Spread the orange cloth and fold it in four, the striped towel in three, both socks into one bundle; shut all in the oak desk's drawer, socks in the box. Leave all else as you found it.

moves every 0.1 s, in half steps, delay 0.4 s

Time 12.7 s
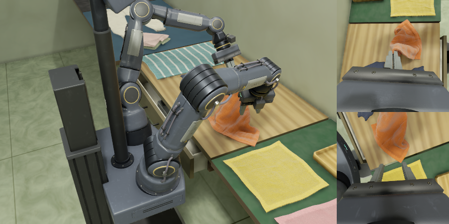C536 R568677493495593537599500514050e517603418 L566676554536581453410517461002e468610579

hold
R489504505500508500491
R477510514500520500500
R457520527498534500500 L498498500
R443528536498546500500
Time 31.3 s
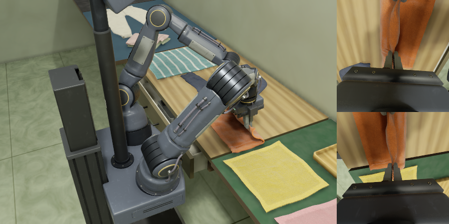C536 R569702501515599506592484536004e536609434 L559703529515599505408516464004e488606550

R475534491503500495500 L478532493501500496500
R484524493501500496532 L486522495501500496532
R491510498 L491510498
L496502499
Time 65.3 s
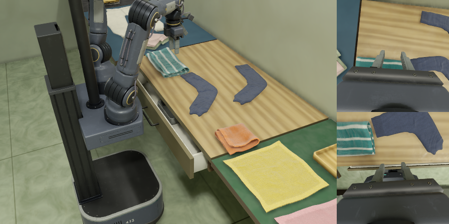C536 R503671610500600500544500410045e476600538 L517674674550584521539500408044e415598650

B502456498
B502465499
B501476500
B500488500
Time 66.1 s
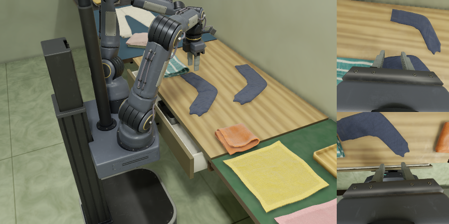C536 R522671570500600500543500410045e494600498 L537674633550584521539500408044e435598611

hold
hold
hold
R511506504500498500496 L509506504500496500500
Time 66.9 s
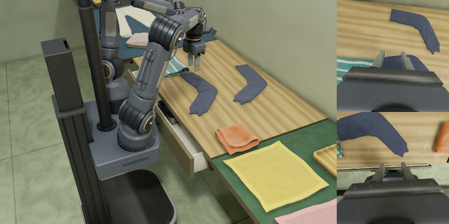C536 R522671570500600500543500410045e494600497 L537674633550584521539500408044e435598610

R583554528500482498500 L571548532498474500500
R585556529500482498500 L574550534496472501500
R585556531500482498500 L575550532496472501500
R585556531500482498500 L575550532498472500500
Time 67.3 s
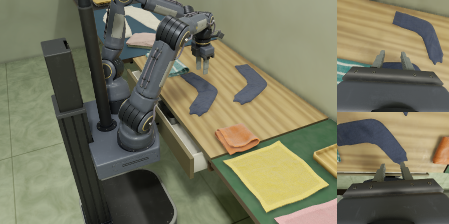C536 R533679574500600499551499414041e500602503 L548681637547584526550499414044e447599607

R585556529499482496500 L575550532498472500500
R583554528499482496500 L573548532498474500500
R583554530500482498500 L574548534498472500500
R581552528500482498500 L571548532498474500500
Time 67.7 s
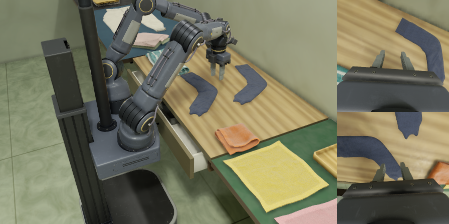C536 R552691580501600499562498421041e512611514 L564692644539586533567498426044e469608604

R574548526500484498500 L564542528498476500500
R552534519500490498500 L546528520500482498500
R532520513500494498500 L529516512500490498500
R515508505500496498500 L514506505
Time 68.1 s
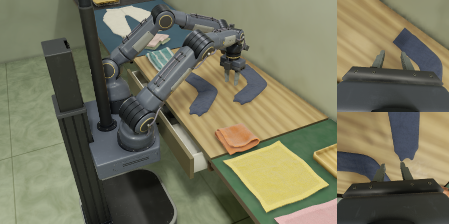C536 R570703587502600498572497431041e522624525 L580703652531587539581497442044e489625604

L502500501500498500500
hold
hold
hold
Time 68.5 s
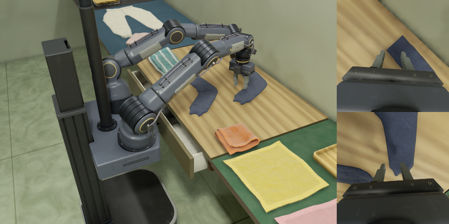C536 R581710591503600497577496436041e529637533 L589709656526588541587497451044e500643606

hold
hold
L496498501
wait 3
R496508501 L497506505
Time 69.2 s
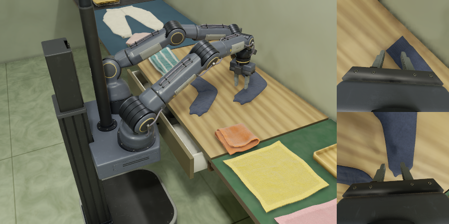C536 R581710591503600497577496436041e529638533 L590709656526588541587497452044e501645607

R494520501 L497518513
R494532501 L499532523
R494538501 L500538527
R497536503 L502536524
R496528501 L504528516
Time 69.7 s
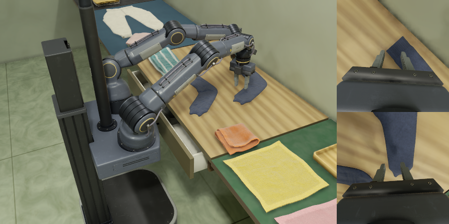C536 R581711591503600497577496436041e529638533 L589710656526588541587497452044e501645607

R498518499 L504518509
R498512499 L501510504
L499504502
hold
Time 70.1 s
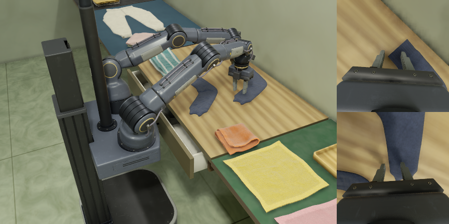C536 R580719591503600497577496436041e530640534 L590718662525588541587497452044e502651610

hold
R498504499500500500460 L496504499500500500460
L496504499500500500460
L498504499500500502460
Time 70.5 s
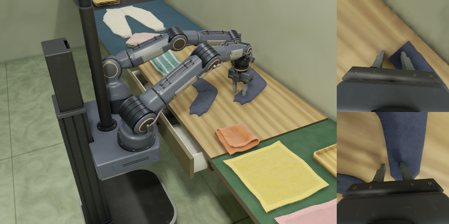C536 R580721591503600497577496436041e530641534 L591720663526587541587497451044e503655612

hold
L496504499500500502467
L494504499
hold
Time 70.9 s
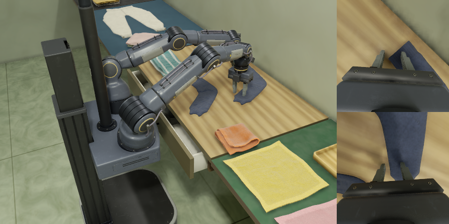C536 R580721591503600497577496436041e530641534 L591720663527587541587496451044e503654612

hold
hold
hold
R492494502 L492496500
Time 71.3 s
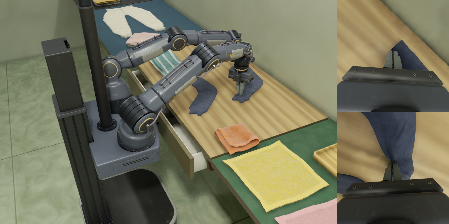C536 R580721591504600497577495436002e530641534 L591720663526587541587497451002e503654612

R490482502 L490484500
R485464499 L483462498498500500500
R480448492500498498500 L473444492496498499500
R470444478497494497500 L455444476489496498500
R463446464497490495500 L439448461483492498500
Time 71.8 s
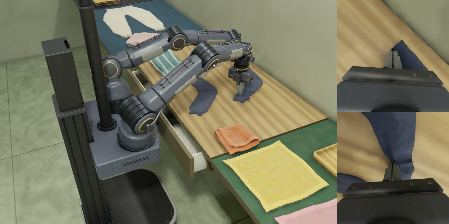C536 R580720591503600497577496436002e530641534 L590719663526588541587497451002e503654612

R456452451496488493500 L426454450477490499500
R451456442494488491500e468436444 L418458441473490500500
R450458438494486491500 L413460436471488499500
R450458438494486491500 L413460434471488499500
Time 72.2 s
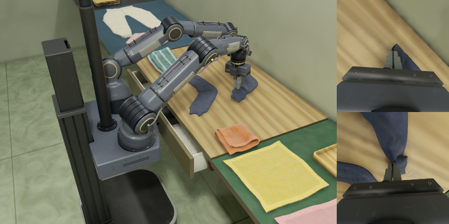C536 R575710589505600496579494438002e527633531 L584709660526589537588494453002e498642611

R451458440494486491500 L413460436471488499500
R450458438491486490500 L413460436469490499500
R451462440491486490500 L413462438471490499500
R452470444494488491500 L417470444473490500500
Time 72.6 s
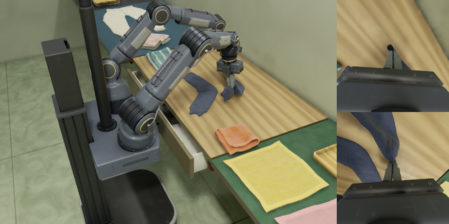C536 R565701577512599494583486447002e519619519 L566701648525595521591484463002e484622609

R453492458495490495500 L426492456477490499500
R455518476497492497500 L438518474484494500500
R459546493 L449548494
R458566506 L454566507498498500500
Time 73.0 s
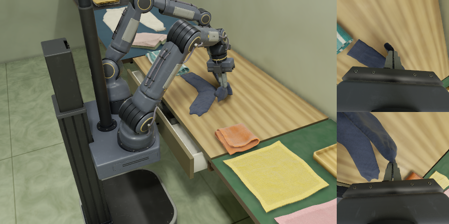C536 R555693564521597490587477456002e509608507 L548693635525597503594477473002e467608610

R458570514 L456568514
R454560515 L452560515
R446548517 L446548517
R441538518 L443538518
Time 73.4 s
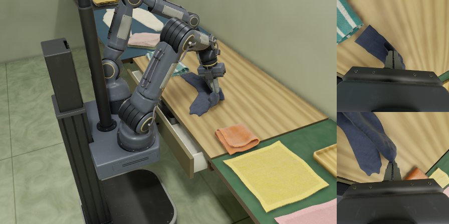C536 R546699560524597490588474460002e504604502 L536699630525597495594474479002e456604613

R441532518 L441532518
R446526517 L444524517
R458518512 L458516512
R471510507500500500534 L473510508500500500534
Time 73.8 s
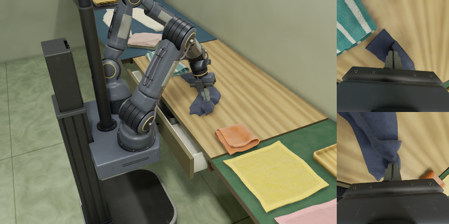C536 R536711563523597490588474460002e505606509 L526711634525597495594474480002e454604616

R486504503 L486506503
hold
hold
hold
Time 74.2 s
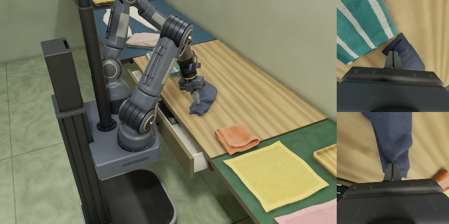C536 R526716567524597490588474460002e503606516 L516716637526597495594474480002e450604619

hold
hold
hold
hold
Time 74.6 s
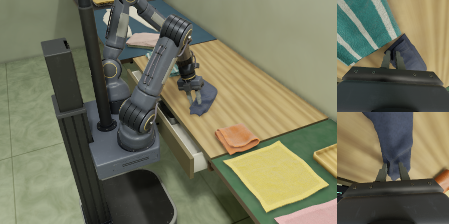C536 R525717567524597489588474460036e503606517 L515717638526597495594474480021e449604620

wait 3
L500498498
hold
hold
R492492502 L494490501
R482482504 L488476503
R473462508 L484454502500502500500
R473446506500498500509 L482440494500506502524
R484438492502496501500 L490440474502516501500
